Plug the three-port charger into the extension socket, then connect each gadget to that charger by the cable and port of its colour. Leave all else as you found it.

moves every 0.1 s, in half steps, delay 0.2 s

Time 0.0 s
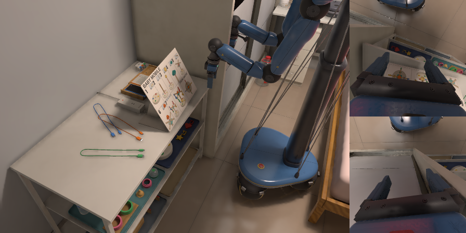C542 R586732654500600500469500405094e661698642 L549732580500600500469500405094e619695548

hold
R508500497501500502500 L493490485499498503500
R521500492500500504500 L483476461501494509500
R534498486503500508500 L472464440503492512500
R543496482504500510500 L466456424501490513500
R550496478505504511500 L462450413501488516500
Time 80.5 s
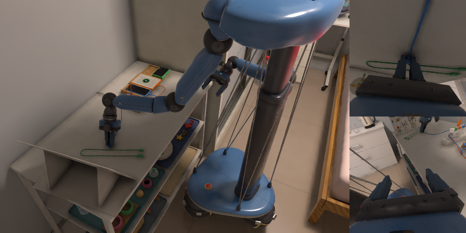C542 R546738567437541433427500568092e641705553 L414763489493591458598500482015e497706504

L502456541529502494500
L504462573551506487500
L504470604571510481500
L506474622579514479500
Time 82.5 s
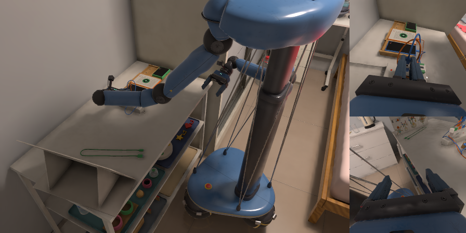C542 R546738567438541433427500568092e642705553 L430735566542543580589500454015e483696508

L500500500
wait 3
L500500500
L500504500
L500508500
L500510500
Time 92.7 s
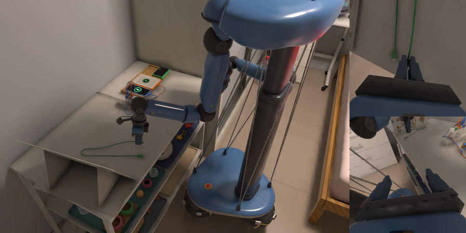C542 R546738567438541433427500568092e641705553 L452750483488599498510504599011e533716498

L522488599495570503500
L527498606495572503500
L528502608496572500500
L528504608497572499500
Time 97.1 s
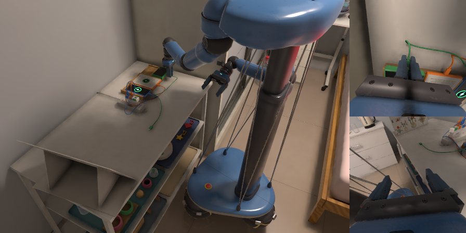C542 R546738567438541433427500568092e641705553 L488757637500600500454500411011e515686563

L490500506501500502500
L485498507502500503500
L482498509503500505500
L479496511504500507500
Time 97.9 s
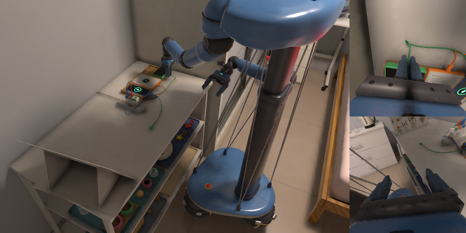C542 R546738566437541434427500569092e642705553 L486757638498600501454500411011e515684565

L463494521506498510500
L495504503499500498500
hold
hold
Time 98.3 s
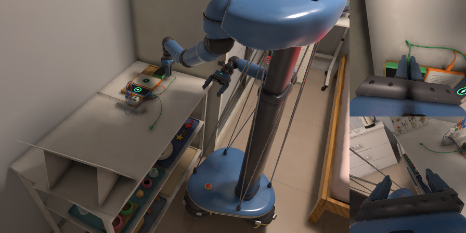C542 R547738566437541434427500569092e642705553 L486757638498600500454500411011e514683565

L492502503502500503500
hold
hold
hold
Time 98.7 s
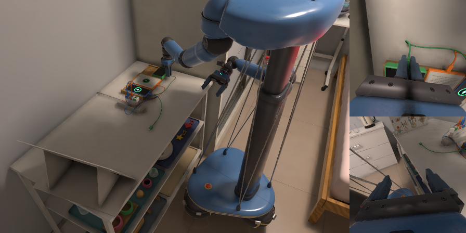C542 R546738567437541433427500568092e641705553 L486757638500600500454500411011e514683565

L494502502
L497502502
hold
L498502501
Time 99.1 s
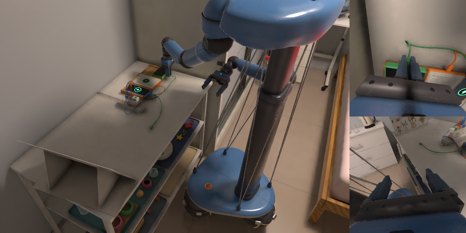C542 R546738567437541433427500568092e641705553 L486757638499600501454500411011e514684564

hold
hold
L500500500500500500500
hold
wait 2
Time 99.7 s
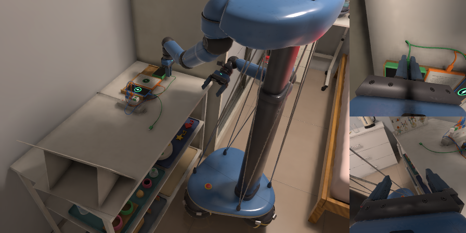C542 R546738567438541433427500568092e641705553 L486757638499600501454500411011e515684564

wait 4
L500500500500500500510
hold
hold
hold
L500496500
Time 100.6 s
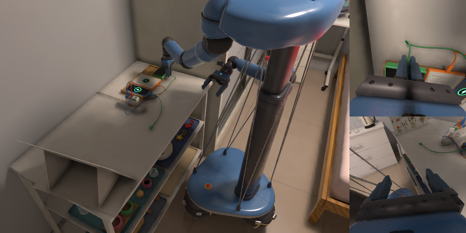C542 R546738567438541433427500568092e641705553 L486757638499600501454500411020e515684564

L499484498
L498472497501498502500
L497466488501494502500
L496468474499488503500
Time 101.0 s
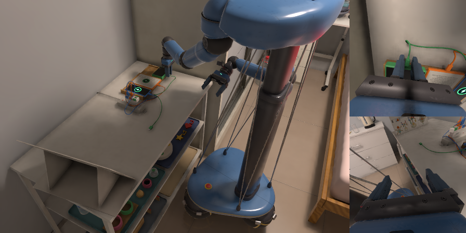C542 R546738567438541433427500568092e641705553 L486756638499600501454500411021e515684564

L490476454499480506500
L487484437500474507509
L483492421500468507500
L481498410499466510500
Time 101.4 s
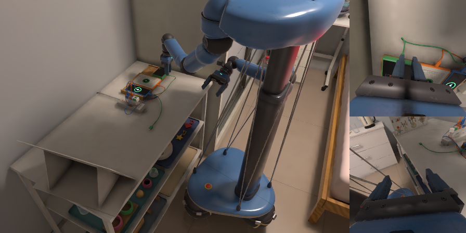C542 R546738567438541433427500568092e641705553 L484749632496600501462499407021e516691558

L481502406500466512500
L481502403502464511500
L481504399502462511500
L479504395500462512500
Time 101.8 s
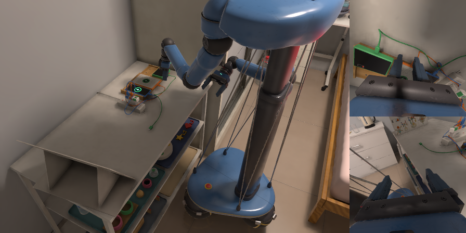C542 R546738567438541433427500568092e641705553 L480748611488599500490498401030e521706538

L477504392500462512500
L478504393501462509500
L480506397501464509500
L479504400499464510500
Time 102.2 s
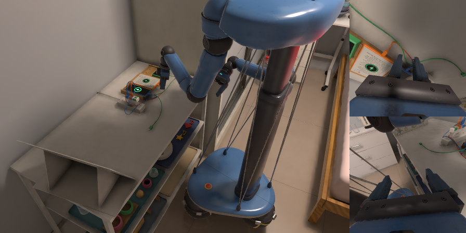C542 R546738567438541433427500568092e641705553 L476749591481598497515500401030e525711525

L480504397499462510500
L480504392498460508500
L480504390498460508500
L480504392497460507500
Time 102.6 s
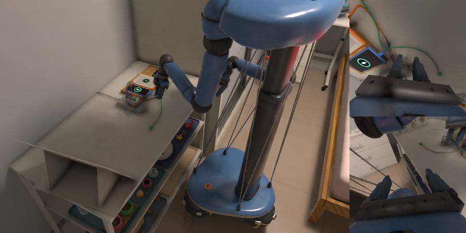C542 R546738567438541433427500568092e641705553 L472749568476597492542503409030e531715511

L482506396494460506500
L483508402493460504500
L486516407492460503500
L489522415493462500500
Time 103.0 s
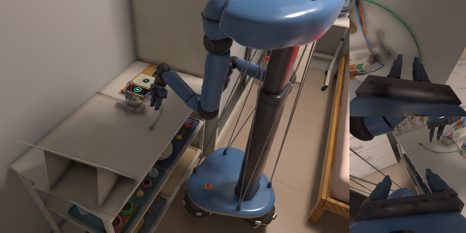C542 R546738567438541433427500568092e641705553 L467750544475595483568504427030e538716501

L493524436493472497500
L495524458494482499500
L497518481497490499500
L498510494
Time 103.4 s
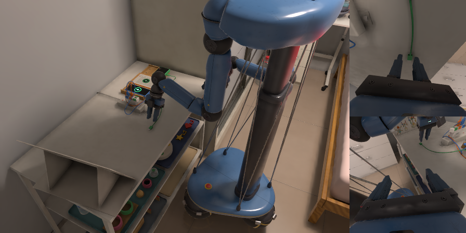C542 R546738567438541433427500568092e641705553 L465755526482594472585501447030e541716499

hold
hold
hold
hold
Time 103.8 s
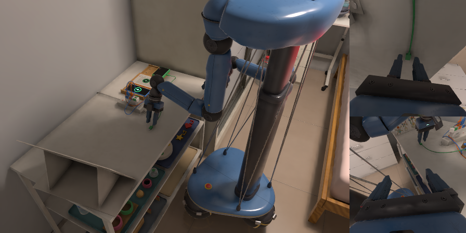C542 R546738567438541433427500568092e641705553 L465757523483594470587500451030e541716499

hold
L501512497498498501500
L500522493498494501500
L500526493500494500500
L501524497
L500516500500498500500
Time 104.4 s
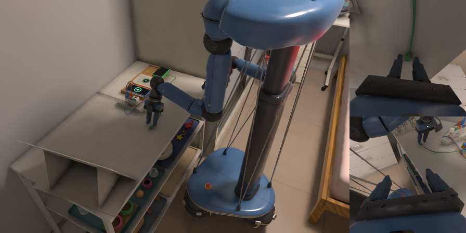C542 R546738567438541433427500568092e641705553 L465760522483594469588500453030e541716498

hold
hold
L500502500500500500470
hold
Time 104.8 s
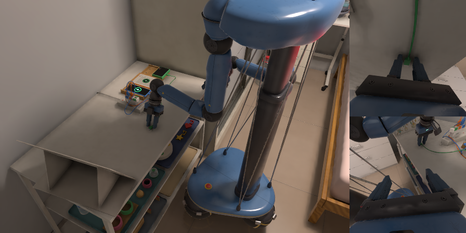C542 R546738567437541433427500568092e641705553 L465763522484594469589500455030e541716498

hold
hold
hold
hold
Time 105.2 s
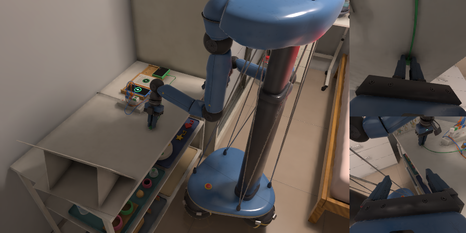C542 R546738567437541433427500568092e641705553 L465763522484594469589500455015e541716498

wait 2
L497484499
L494466502504500500500
L488458510515500498500
L480458517529500494500
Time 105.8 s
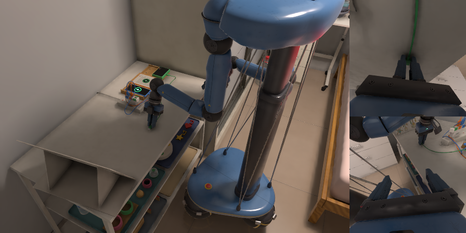C542 R546738567438541433427500568092e641705553 L464761522484594470589500454015e541716498

L464464530547500489500
L448472542563500484500
L435472550576502478500
L427468553582504477500
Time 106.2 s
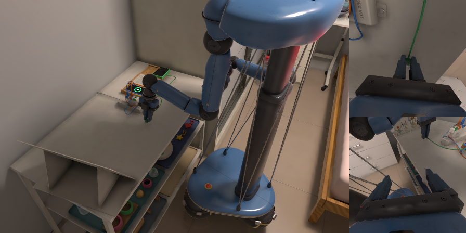C542 R546738567437541433427500568092e641705553 L458753527490599497589507456015e537716501

L430464546579504476500
L438462541573504478500
L448460537566504477500
L457462534559506477500
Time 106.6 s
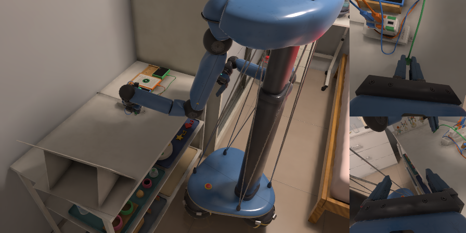C542 R545738567437541434427500569092e641705553 L443746538508584553590516461015e519714502

L468464532550508478500
L477468531543510478500
L491474531533514477500
L504478533521516477500
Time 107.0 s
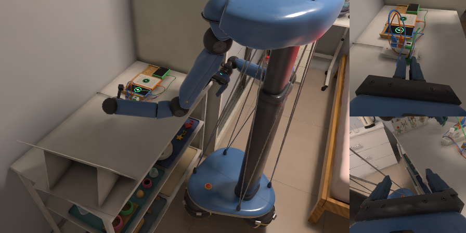C542 R546738567437541434427500569092e641705553 L434738545524553582591517463015e502708499

L517486542511514479500
L527494547504510483500
L528500544499506487500
L522502538496502490500
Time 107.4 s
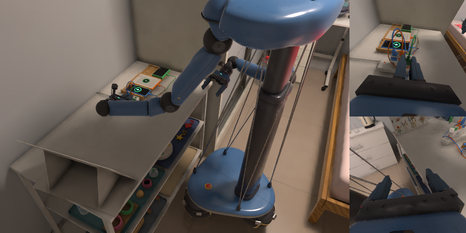C542 R545738567438541434427500569092e641705553 L436734553540536585589507455015e492703500

L515502528497500492500
L510502515
L504500507
L502500503
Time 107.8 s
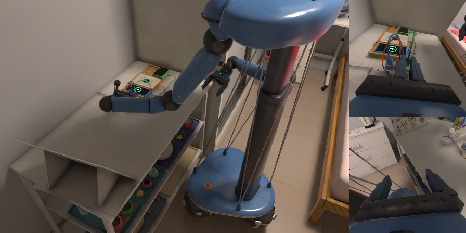C542 R546738567438541433427500568092e641705553 L440734560544534583589500454015e493703504

hold
hold
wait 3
L500502500499500498500
L502506499
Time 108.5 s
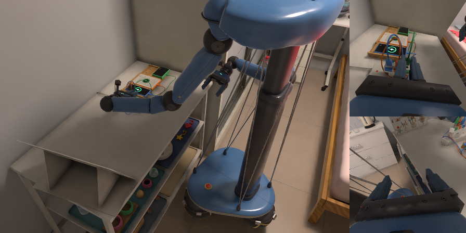C542 R546738567438541433427500568092e641705553 L441734561544534583589500454015e494704504

L503508501
L501510502
L500512500
L500514500497500499500
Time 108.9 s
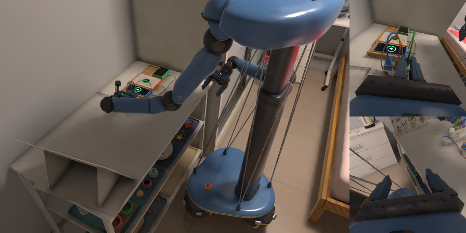C542 R546738567438541433427500568092e641705553 L441735561544534583589500454015e494704504

L500516500
L501520502493500500500
L501524502
L501528502490500499500
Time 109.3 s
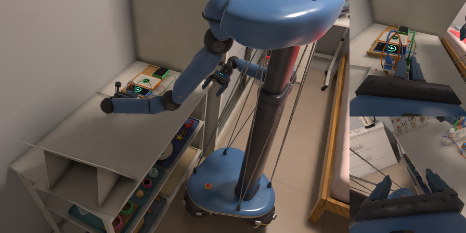C542 R546738567437541434427500568092e641705553 L441737561544533584589500454015e493703504

L501532502
L501534502487500499500
L501538502485498498500
L502542503
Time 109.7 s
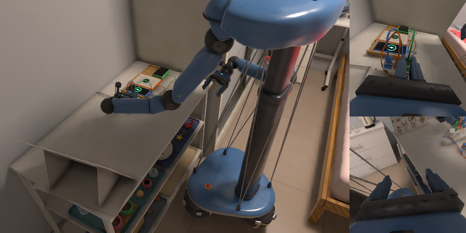C542 R546738566437541434427500568092e641705553 L441737561544534584589500454015e492703504

L503546505485500498500
L494504502499500498500
R492502503
hold
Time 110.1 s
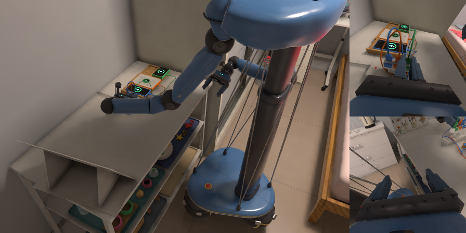C542 R547738566437541434427500568092e641705553 L441738561543535583589499454015e492702504

hold
hold
hold
L495500503
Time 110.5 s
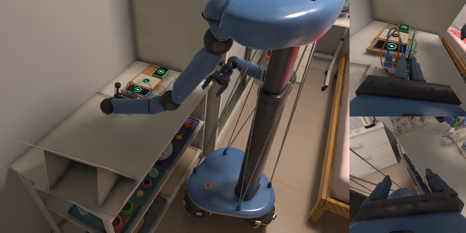C542 R546738567437541434427500568092e641705553 L440738561543535583589498454015e493703504

L497498502
hold
hold
hold
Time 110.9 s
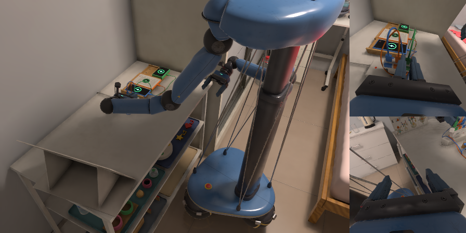C542 R546738567437541433427500568092e642705553 L440738561544535583589498454015e493703504

L500500500500500500500
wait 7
L500500500500500500510
L500500500500500500504
hold
hold
L494500499
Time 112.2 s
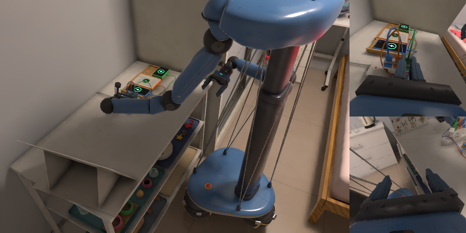C542 R546738567438541433427500568092e642705553 L440738561544535583589498454015e493703504

L488494489
L480488475501498502500
L477484463504494502500
L481486455503488501500
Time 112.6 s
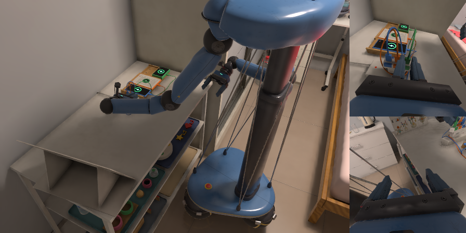C542 R546738567437541433427500569092e642705553 L440738560544535583589498454018e492703504

L488492458501478502500
L492498460501468502516
L491502456500454496500
L485502450496440490500
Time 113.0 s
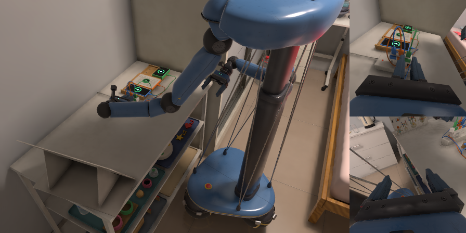C542 R545738567438541433427500568092e641705553 L435735551535534587593500463019e494704500

L473502442494430487500
L462502436494424483500
L460500436494426480500
L460498440495432482500
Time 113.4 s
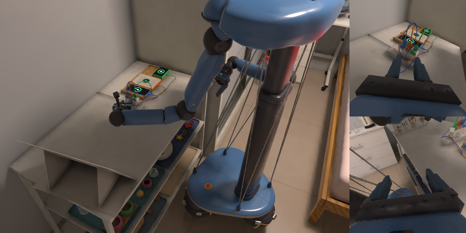C542 R546738567438541433427500568092e641705553 L432736540497536593600494505035e512712496

L465498449497446488500
L474498459499458491500
L487498475498476494500
L495500492499490498500
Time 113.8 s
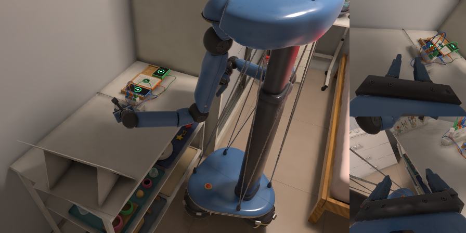C542 R546738567438541433427500568092e642705553 L423735526458542581583482552035e526715496

hold
hold
L500498500500500500500
hold
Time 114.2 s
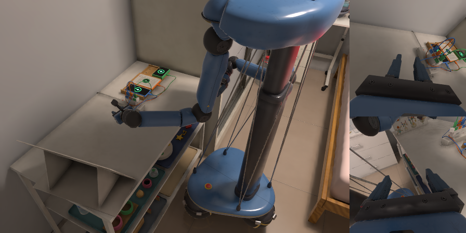C542 R546738567438541433427500568092e642705553 L421735523450543575576481562035e529715497

R500498500
R500492500e500492500 L500492500e500492500
R500480500e500480500 L500480500e500480500
R500468500e500468500 L500468500e500466500
R500458500e500460500 L500458500e500460500
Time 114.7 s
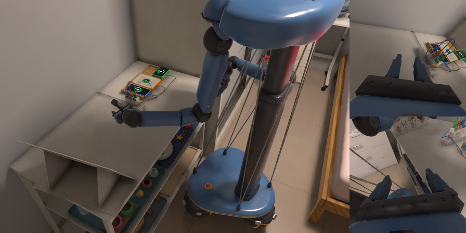C542 R546737567438541433427500568092e642704553 L421734523450543575576481562035e529715497

R500448500e500458500 L500448500e500458500
R500450500e502458499 L501450502e500460500
R502456499e499460498 L501456502e500460500
R500460500e499460498 L500460500e500460500
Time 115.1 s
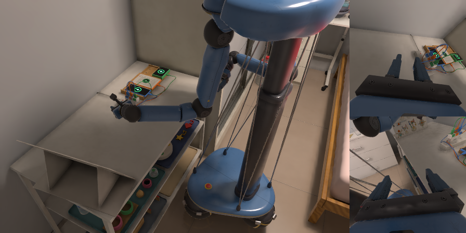C542 R545728567437541434427500569092e642696553 L421725523450543575576481562035e528707497

R500460500e500460500 L500460500e500460500
R500462500e500460500 L500462500e500460500
R500462500e500460500 L500462500e500460500
R500458500e500460500 L500458500e500460500
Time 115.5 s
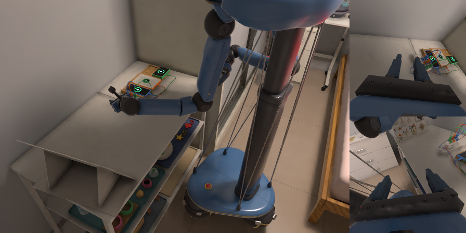C542 R546719567437541434427500569092e642687553 L421716523450543575576481562035e528698497

R500458500e500460500 L500458500e500460500
R500460500e500460500 L500460500e500460500
R500462500e500460500 L500462500e500460500
R500462500e500460500 L500462500e500460500
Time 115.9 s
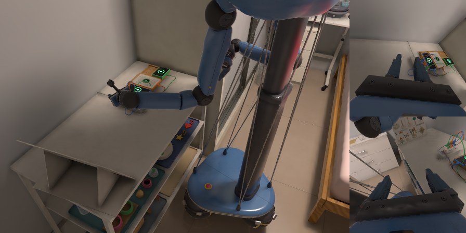C542 R546710567437541434427500569092e642678553 L421707523450543575576481562035e528689497

R500464500e500460500 L500464500e500460500
R500472500e498460501 L500470500e500460500
R500484500e498472501 L502484499e500472500
hold
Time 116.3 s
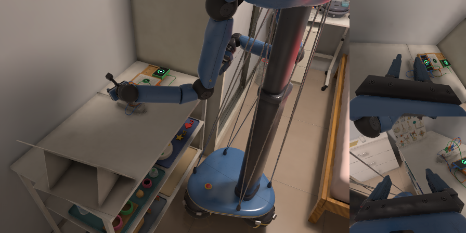C542 R546701567438541433427500568092e642669553 L421698523450543575576481562035e528680497

L500498500
hold
hold
hold
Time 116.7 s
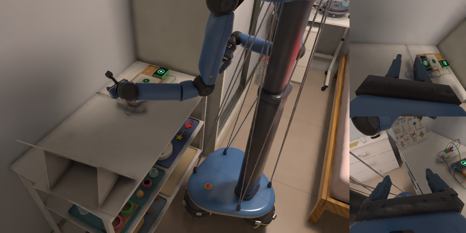C542 R546700567438541433427500568092e641666553 L422697523450543575576481562035e529677497

B499501500
B497505500
B494510500
R501498497 B490516500
B486521500
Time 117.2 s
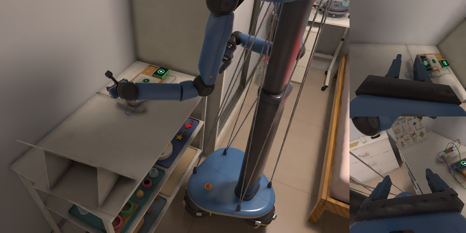C542 R545699566438541433427500568092e641666552 L421696523450544575576481562035e528677496

B483526500
B480530500
B479533500
B477535500
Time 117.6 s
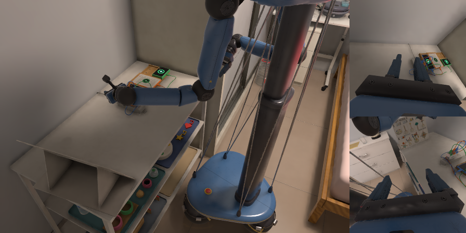C542 R544699556438541433427500568092e640666542 L420696512450544575576481562035e527677486

L500500500 B476537500
B475538500
B476538500
B476537501
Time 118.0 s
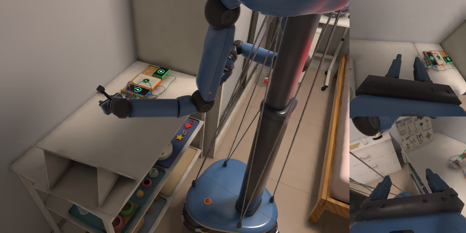C542 R542699537438541433427500568092e638666523 L418696494450544575576481562035e525677467

B477536501
B479533500
B481530500
B484525500
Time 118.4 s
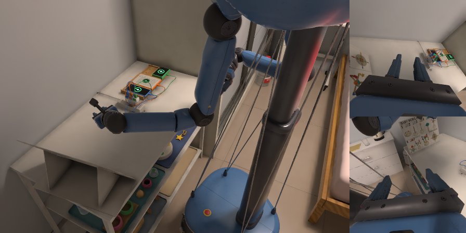C542 R540699517438541433427500568092e636666504 L416696473450543575576480562035e523677448

B486521500
B490516500
B493511500
hold
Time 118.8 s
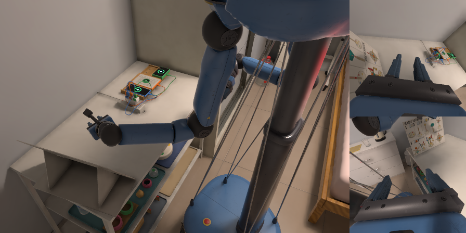C542 R538699503438541434427500568092e634666490 L414697460450543575576480562035e521677434

hold
hold
hold
hold
